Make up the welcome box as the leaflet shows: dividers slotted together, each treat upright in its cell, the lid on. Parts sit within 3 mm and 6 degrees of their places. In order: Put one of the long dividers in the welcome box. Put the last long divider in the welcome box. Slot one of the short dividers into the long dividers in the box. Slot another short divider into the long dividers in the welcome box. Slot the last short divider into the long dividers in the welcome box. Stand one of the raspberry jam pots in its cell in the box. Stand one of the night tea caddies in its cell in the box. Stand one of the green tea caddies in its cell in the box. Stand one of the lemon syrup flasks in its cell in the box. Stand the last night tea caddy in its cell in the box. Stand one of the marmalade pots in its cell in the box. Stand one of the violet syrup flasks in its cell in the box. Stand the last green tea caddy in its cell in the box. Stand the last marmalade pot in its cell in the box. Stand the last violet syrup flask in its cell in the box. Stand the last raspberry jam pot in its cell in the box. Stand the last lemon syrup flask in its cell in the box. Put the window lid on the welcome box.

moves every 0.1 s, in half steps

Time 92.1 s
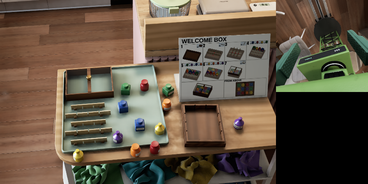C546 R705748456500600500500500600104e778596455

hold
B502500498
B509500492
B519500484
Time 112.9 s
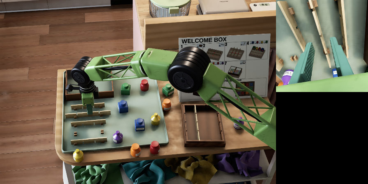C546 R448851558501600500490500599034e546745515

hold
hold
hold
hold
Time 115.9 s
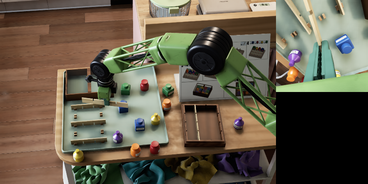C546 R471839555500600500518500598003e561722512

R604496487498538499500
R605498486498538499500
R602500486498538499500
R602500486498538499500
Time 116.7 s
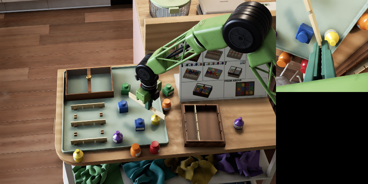C546 R516839550499600500568500573003e586695509

R601500488498538499500
R604498487500538500500
R604500487501538498500
R602500486500538497500
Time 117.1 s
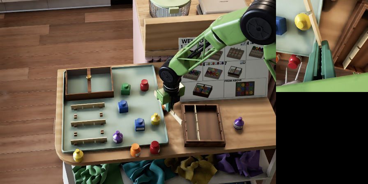C546 R538839547499600500586500551003e598686508

R601500488498536499500
R601500488498536499500
R602502486500538500500
R602508486501538498500
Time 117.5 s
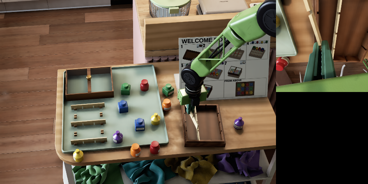C546 R560840544499600500597501525003e609679508

R601518488500538497500
R595532488498536499500
R572550493500526500500
R545554495500516500500
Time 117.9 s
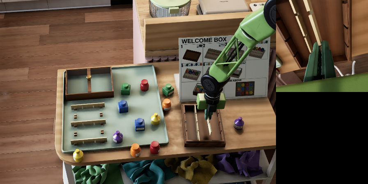C546 R577846542499600500600501503003e615678511

R520538498
hold
R501500498
hold
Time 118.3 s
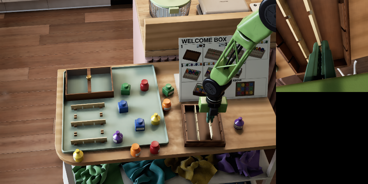C546 R579851542500600500600500501003e612680514

hold
hold
R500506500
R498514499
R498514499
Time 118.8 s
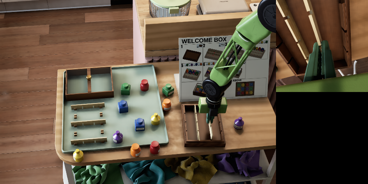C546 R579852541500600500600500501003e611681515

R500508500
R500504500
hold
R500502500
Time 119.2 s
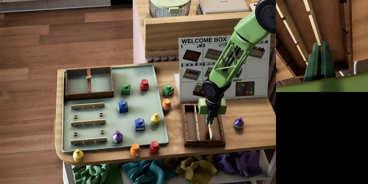C546 R579854541500600500600500500003e610682516

R502502501
R502502501
R501502498
R498502499
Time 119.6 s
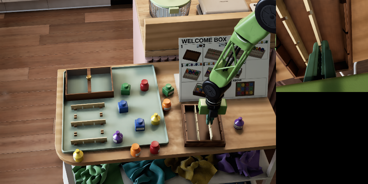C546 R579854541500600500600500501003e610682516

R496502502
R497502500
R500504500
R501510498
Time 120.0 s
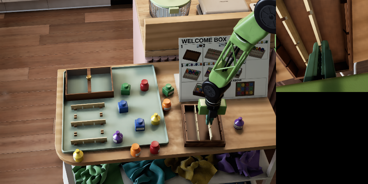C546 R579855541500600500600500501003e610683516

R500516500
R500520500
R500520500
R500518500
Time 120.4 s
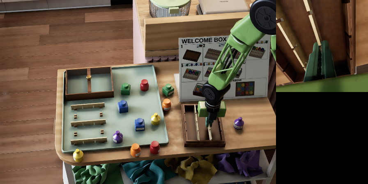C546 R579859541500600500600500501003e607685519

R500516500
R500510500
hold
hold
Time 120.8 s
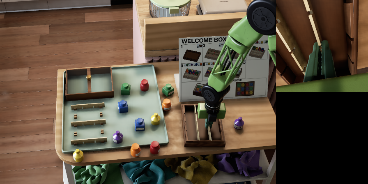C546 R579860541500600500600500501003e606687520

hold
R500502500500500500514
R500502500500500500509
hold
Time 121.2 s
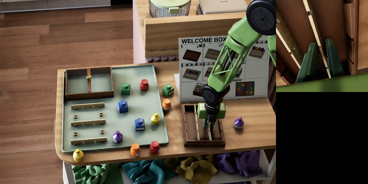C546 R579861541500600500600500501016e605687520

hold
R499494502
R497466500
R494436498500498500500
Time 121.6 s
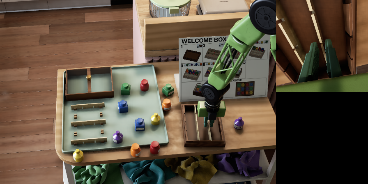C546 R579856541500600500600500501015e607685518

R475420493500490500500
R448424492500480500519
R426444488500470500500
R416464485500464500500
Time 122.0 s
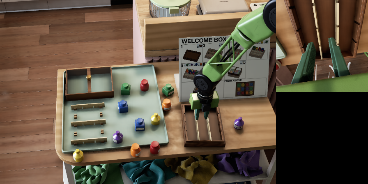C546 R567842539500600500598500518034e613677507

R409484487500464500500
R408492484500464500500
R408498484500464500500
R408500484500462500500
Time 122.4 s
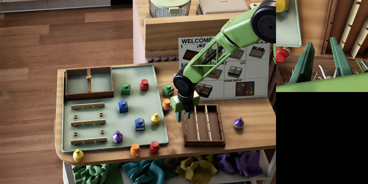C546 R547840536500600500590500544034e604680503

R410500485500462500500
R410500485500464500500
R410500485499464502500
R408500484499464502500
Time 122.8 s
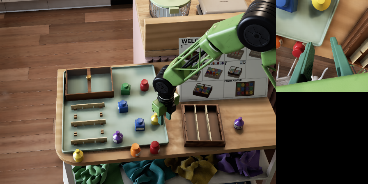C546 R527840533500600500574500567034e594686500

R410502485500464500500
R408502484502462501500
R410500485500462503500
R410500485499464502500
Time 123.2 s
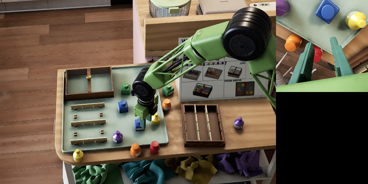C546 R508840529500600500553500585034e583693498

R410502485500464500500
R408502484500464500500
R408500484499464502500
R409502487500464503500
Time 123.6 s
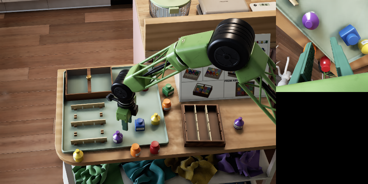C546 R491840527501600500531500595034e572702496

R410504485502464501500
R410508485500462500500
R408520484500462500500
R413534485500466503500
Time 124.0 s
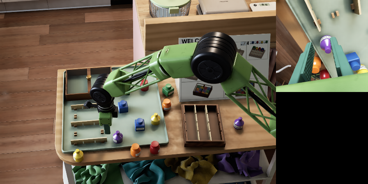C546 R469843523501600500500500600034e561713494

R435548489500474503500
R459554494500484500500
R480538497500492500500
hold
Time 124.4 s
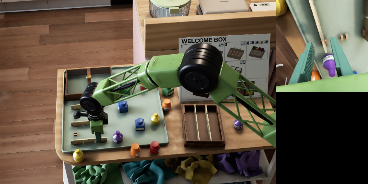C546 R461852522501600500489500599034e552724494

hold
hold
hold
hold
R503500500
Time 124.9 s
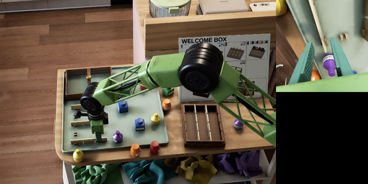C546 R461852522500600500490500599034e552724494

hold
R500500500
hold
hold
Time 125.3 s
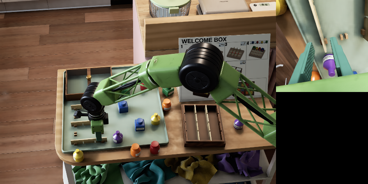C546 R461852522500600500490500599034e552724494

R488510499
R476520499
R471528498
R471526498
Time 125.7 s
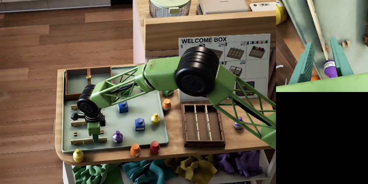C546 R457855521501600500490500599034e549728494

R470524497
R471526498500498500500
R476520499
R481516498
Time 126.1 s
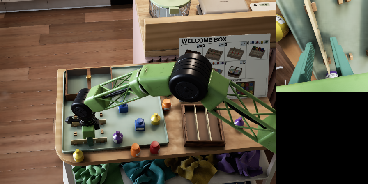C546 R451860521501600500489500599034e545735494

hold
hold
R500500500500500503466
hold
